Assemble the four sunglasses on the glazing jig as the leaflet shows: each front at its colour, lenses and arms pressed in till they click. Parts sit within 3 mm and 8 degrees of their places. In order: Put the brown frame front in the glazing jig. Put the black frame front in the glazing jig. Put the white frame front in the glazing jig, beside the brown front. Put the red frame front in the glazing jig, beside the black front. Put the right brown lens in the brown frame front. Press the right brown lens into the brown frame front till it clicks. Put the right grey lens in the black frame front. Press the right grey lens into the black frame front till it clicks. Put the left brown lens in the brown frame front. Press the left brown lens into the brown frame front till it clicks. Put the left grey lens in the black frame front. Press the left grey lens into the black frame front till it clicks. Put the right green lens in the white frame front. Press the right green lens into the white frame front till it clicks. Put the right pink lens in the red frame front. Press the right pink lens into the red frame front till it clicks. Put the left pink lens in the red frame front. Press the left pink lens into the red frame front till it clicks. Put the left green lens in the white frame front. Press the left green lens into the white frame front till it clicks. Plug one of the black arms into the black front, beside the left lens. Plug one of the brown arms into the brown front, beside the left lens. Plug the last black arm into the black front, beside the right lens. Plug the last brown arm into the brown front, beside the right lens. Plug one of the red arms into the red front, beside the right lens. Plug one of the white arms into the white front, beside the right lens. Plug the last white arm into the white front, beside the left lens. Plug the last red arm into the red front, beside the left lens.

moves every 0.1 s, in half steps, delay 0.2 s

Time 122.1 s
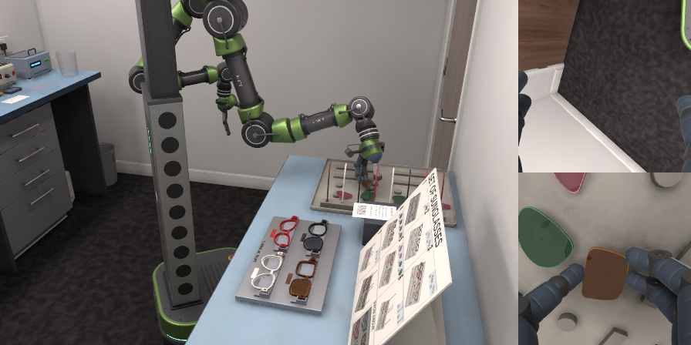C525 R584672595501600500466500594035t500474646i512526647m488525646e497639629 L478676745553585500416553493126t500575645i512426647m488426647e379620724

hold
hold
hold
R504488518
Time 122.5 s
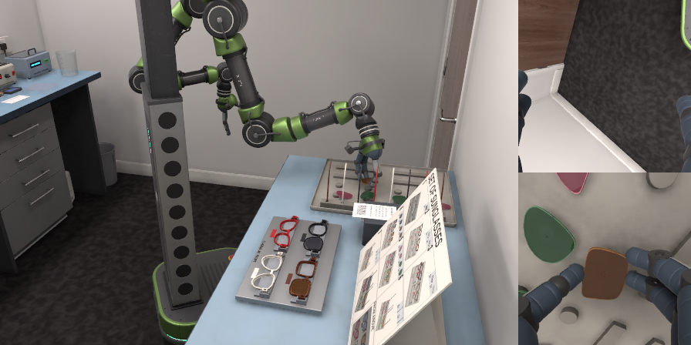C525 R584670595500600500466500594035t500474646i512526647m488525647e497639629 L478677745553585500416553493126t500575645i512426647m488426647e379620724

R507476533501502498500
R506458538507514485500
R498444529515528471500
R487430507521544456500
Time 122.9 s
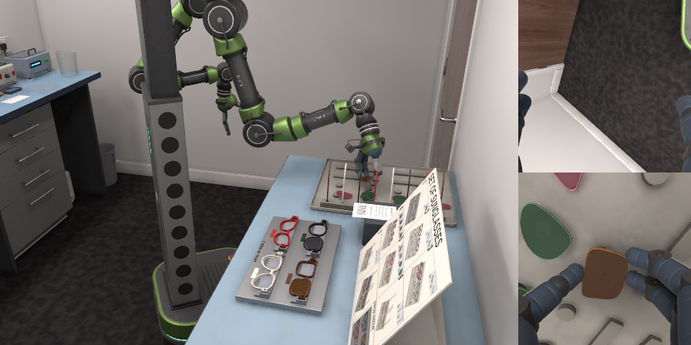C525 R585668598501600500467500594035t500474646i512526647m488525647e498639630 L478676745553585500416553493126t500575645i512426647m488426647e379620724

R475422483529556446500
R467420464532564442500
R462420451536566440500
R460422444536568440500
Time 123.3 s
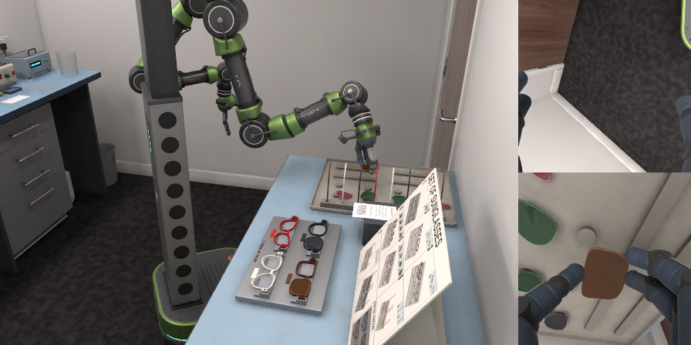C525 R584657599526596508490494599035t500474646i512526647m488525647e491640630 L478677745553585500416553493126t500575645i512426647m488426647e379620724

R458424440538568441500
R454428435537568442500
R452432431538568444500
R453438426540570445500
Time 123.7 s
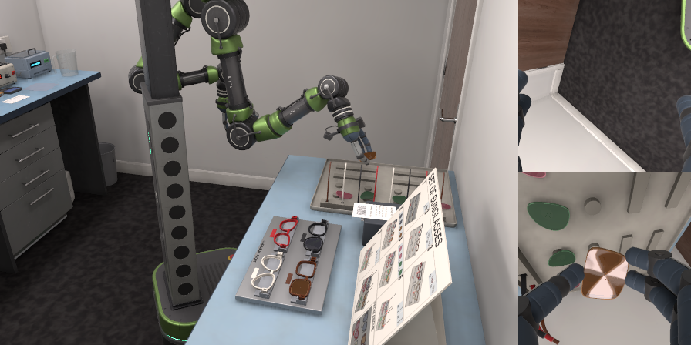C525 R579645590560580510522472593035t500474646i512526647m488525647e482642630 L478676745553585500416553493126t500575645i512426647m488426647e379620724

R453444423541570446500
R453450421541570446500
R451454419543572447500
R449460418543572450500
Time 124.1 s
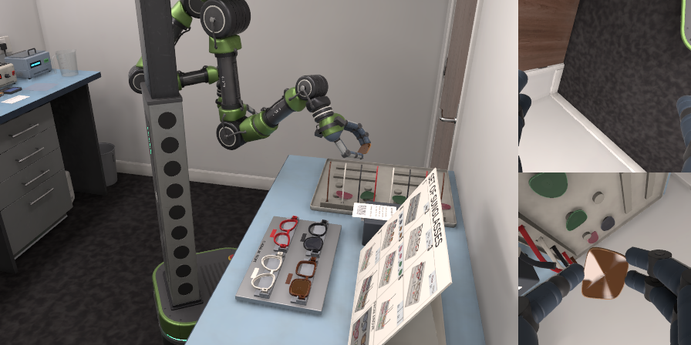C525 R572634578583556498541443571035t500474646i512526647m488525647e475642633 L478676745553584500416553493126t500575645i512426647m488426647e379620724

R451464417545572451500
R452470415547572453500
R453476413548572454500
R451482412549572457500
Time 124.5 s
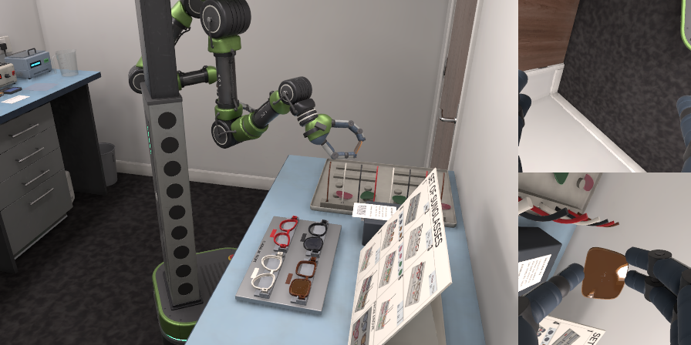C525 R564627564590535474543417537035t500474646i512526647m488525647e472642635 L478676745554584500416553493126t500575645i512426647m488426647e379620724

R453488411550572458500
R453492411552572459500
R454498412553572460500
R454504412554572463500
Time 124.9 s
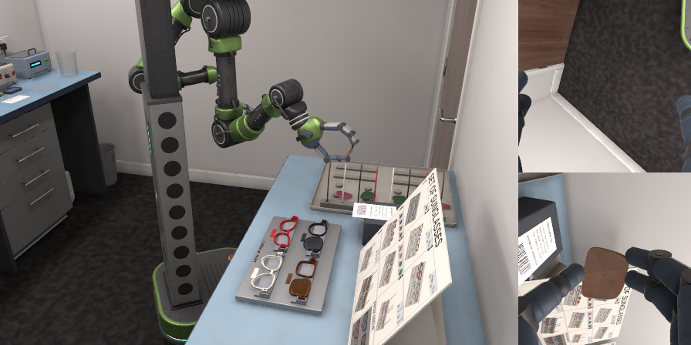C525 R557624549581525447527404497035t500474646i512526647m488525647e473642634 L478676745554584500416553493126t500575645i512426647m488426647e379620724

R457510411555572464500
R457516411558572467500
R457520411559572470500
R457524414560572471500
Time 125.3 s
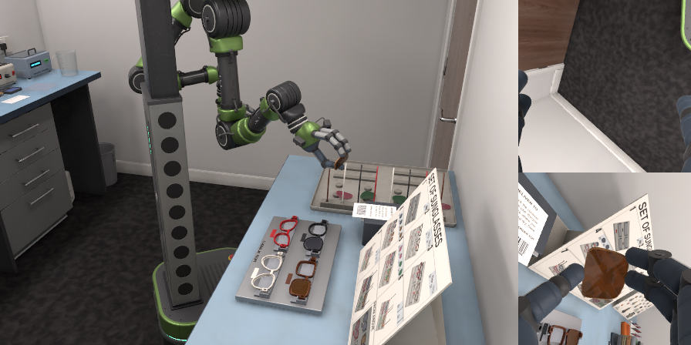C525 R549625534561529426499407462035t500474646i512526647m488525647e478642627 L478676745554584500416553493126t500575645i512426647m488426647e379620724

R457528414560572471500
R459532415561572474500
R459538415562572475500
R461544417562572475500t500503499i500499499
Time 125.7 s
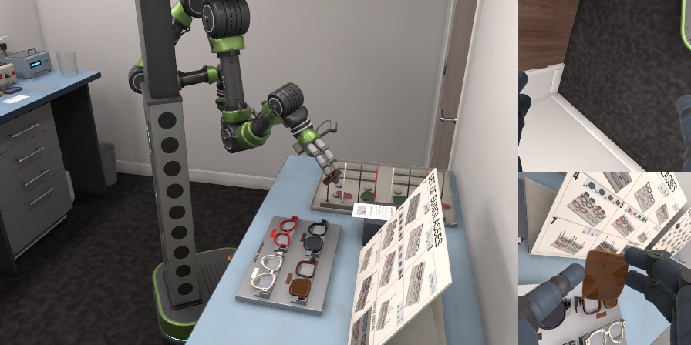C525 R542630520536547420465427441033t500474646i512524647m488525647e483640615 L478676744554584500416553493126t500575645i512426647m488426647e379620724

R462548418564570476500
R463552421564570479500i500499500
R463556421564570479500
R465562425566570480500t500504499i500498500m500496498
